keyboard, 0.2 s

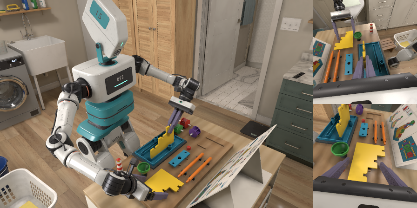R -35 788 650, 48 71 52, 73 1 -68, 116. L 41 692 915, -49 70 -52, -73 0 68, 8. Camera 832, -2 51 86, 100 3 0

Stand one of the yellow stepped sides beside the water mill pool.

R> x32 L> z16
